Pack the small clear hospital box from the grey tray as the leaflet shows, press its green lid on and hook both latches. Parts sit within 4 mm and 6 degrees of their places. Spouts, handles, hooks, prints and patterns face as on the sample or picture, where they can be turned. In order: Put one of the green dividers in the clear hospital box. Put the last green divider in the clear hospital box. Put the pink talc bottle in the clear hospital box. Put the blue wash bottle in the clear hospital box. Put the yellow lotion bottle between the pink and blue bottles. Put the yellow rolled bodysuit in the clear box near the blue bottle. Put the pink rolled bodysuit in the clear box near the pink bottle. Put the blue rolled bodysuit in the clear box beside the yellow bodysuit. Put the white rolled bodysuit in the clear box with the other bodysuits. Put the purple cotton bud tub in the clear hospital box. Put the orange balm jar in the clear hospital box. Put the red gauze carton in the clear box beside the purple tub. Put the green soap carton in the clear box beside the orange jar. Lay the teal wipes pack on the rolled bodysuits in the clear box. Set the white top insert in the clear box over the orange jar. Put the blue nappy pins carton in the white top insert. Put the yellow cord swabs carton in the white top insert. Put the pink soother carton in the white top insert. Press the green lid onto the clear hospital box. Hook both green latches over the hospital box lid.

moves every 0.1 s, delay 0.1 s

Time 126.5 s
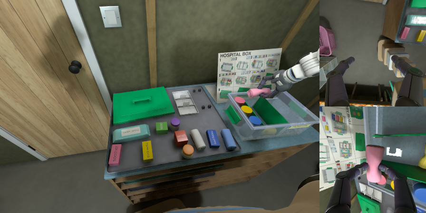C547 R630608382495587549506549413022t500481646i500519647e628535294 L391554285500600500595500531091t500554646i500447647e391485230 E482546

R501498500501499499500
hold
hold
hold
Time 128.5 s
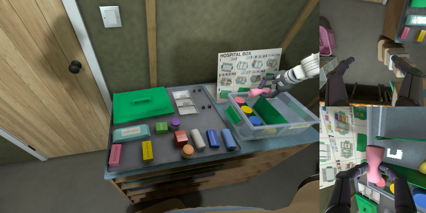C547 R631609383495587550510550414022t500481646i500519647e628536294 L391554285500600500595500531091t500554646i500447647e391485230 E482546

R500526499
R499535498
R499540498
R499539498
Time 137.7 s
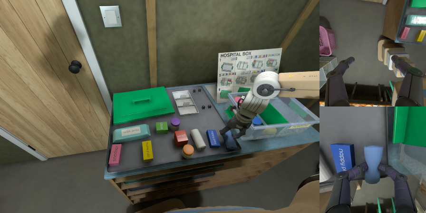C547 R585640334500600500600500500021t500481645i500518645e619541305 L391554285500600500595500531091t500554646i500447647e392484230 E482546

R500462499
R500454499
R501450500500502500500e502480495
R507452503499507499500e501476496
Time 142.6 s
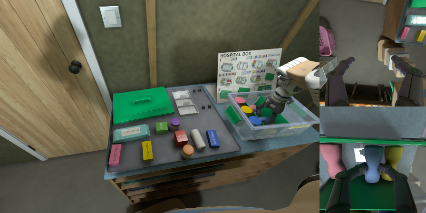C547 R634640360500600499512499401021t500481645i500518645e607549314 L391555285500600500595500531091t500554646i500447647e391485230 E482546

R499504498
R499500498
hold
hold
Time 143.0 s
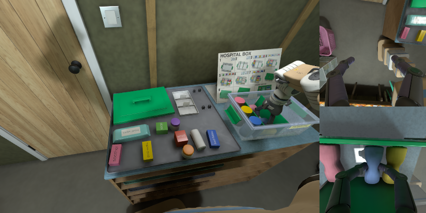C547 R634642360500600499512499401021t500481645i500518645e606551314 L391555285500600500595500531091t500554646i500447647e391485230 E482546

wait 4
R500498498t500501500i500499500
Rt500497501i500503501
Rt500493501i500507501
R498498498t500492501i500508501
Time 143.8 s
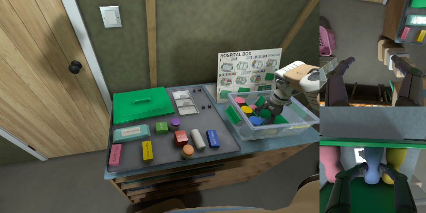C547 R634642360500600499512499401022t500480645i500519646e606551314 L391555285500600500595500531091t500554646i500447647e391485230 E482546

Rt500494500i500507500
Ri500504500
Rt500499500
hold
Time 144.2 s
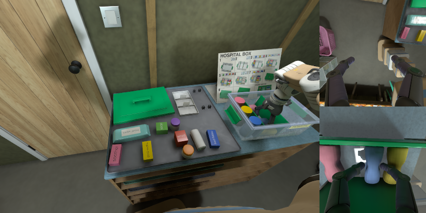C547 R634642360500600499512499401037t500472646i500526646e606551314 L391555285500600500595500531091t500554646i500447647e391485230 E482546

hold
hold
R499492498
R499484498
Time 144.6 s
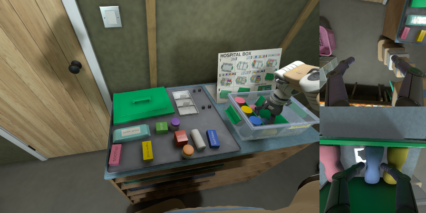C547 R634641360500600499512499401038t500472646i500527646e606550314 L391555285500600500595500531091t500554646i500447647e391485230 E482546

R499473498
R499463497
R499454497
R497451496
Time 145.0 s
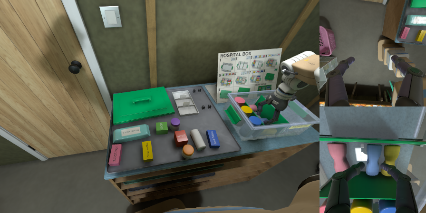C547 R634629360500600500512500401038t500472646i500527646e610540312 L391555285500600500595500531091t500554646i500447647e391485230 E482546

R491454495500496500500
R483461493500492501500t500495500i500506500
R472472489501486502500
R462481486502479502500i500505500
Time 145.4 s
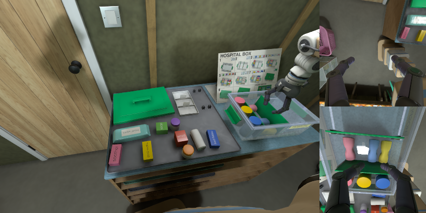C547 R629611358499600501520501402042t500470646i500529646e617529305 L391555285500600500595500531091t500554646i500447647e391485230 E482546

R451492483503473502500
R442500481504469502500
R438504480505467502500
R436506479505466502500
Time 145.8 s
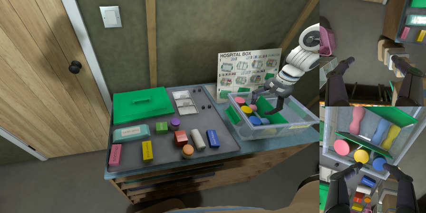C547 R607608352496600506559507420048t500467646i500532646e625531297 L391555285500600500595500531091t500554646i500447647e391485230 E482546

R437506480505466502500
R436506480506465502500
R436507479506466502500e487495514
R436507479506466501500e481491520
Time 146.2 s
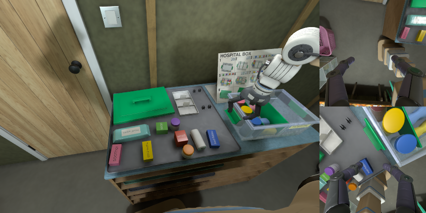C547 R580611344491599512591513460048t500467646i500532646e623530300 L391555286500600500595500531091t500554646i500447647e392485230 E482546

R438508479506467500500
R443510481506470500500
R453516483505475500500
R464522487504481500500
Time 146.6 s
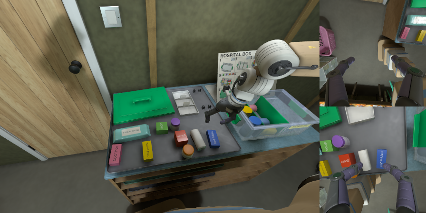C547 R555615336486598517599513507048t500467646i500532646e611528311 L391555285500600500595500531091t500554646i500447647e392485230 E482546

R477527491503488500500
R490527495501495501500
R497521497
R499513498
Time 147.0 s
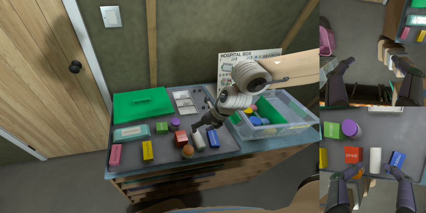C547 R547627333484597518597512522048t500467646i500532646e606534315 L391555285500600500595500531091t500554646i500447647e392485230 E482546

R500507499
R500503499
hold
hold
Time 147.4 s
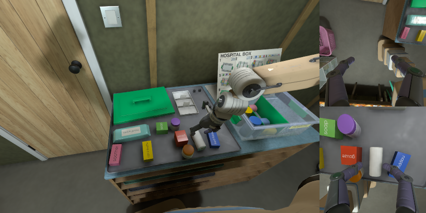C547 R547630333483597518597513522048t500467646i500532646e605535316 L391555285500600500595500531091t500554646i500447647e392485230 E482546

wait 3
R501499500
hold
hold
R500499499
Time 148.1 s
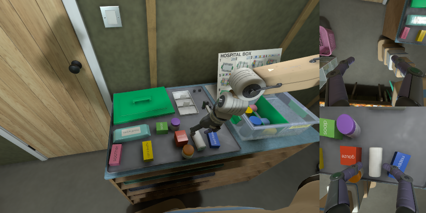C547 R547630334483597518597513522048t500467646i500532646e606536316 L391555285500600500595500531091t500554646i500447647e392485230 E482546

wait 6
R500503499501499499500e495500503
R500508498e494502504
R499512499
R499516499
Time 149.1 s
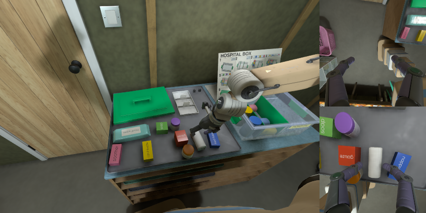C547 R547632334484597518597512523048t500467646i500532646e605536316 L391554285500600500595500531091t500554646i500447647e392484230 E482546

R500516498
R501515498
R500511499
R500507499
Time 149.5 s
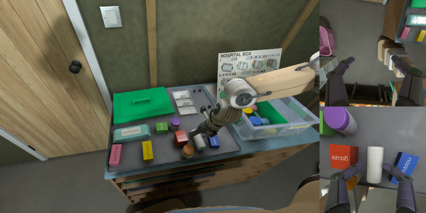C547 R547640333484597518597511523048t500467646i500532646e603541317 L391555285500600500595500531091t500554646i500447647e392485230 E482546

R500504499
R500501499t500504500i500496500
R501499499t500504499i500495499
R502499500t500503500i500496500
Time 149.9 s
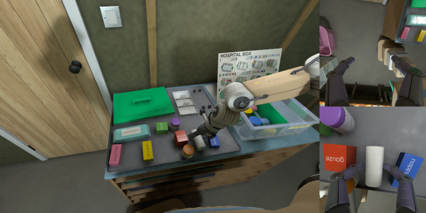C547 R547642333484597518597512523048t500468646i500532646e603542317 L391555285500600500595500531091t500554646i500447647e392485230 E482546

R502499500t500503499i500496499
R502499499t500503500i500496500
Rt500504500
Rt500503500i500497500
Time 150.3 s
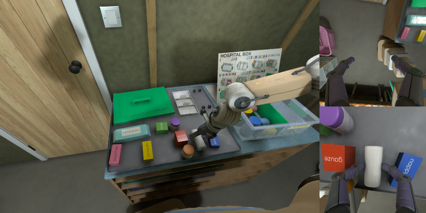C547 R548642334484597518597512523038t500472646i500527646e604542317 L391555285500600500595500531091t500554646i500447647e392485230 E482546

Rt500503500i500497500
Rt500503499i500496499
hold
Rt500503500i500496500
Rt500502500
hold
Rt500503500i500497500
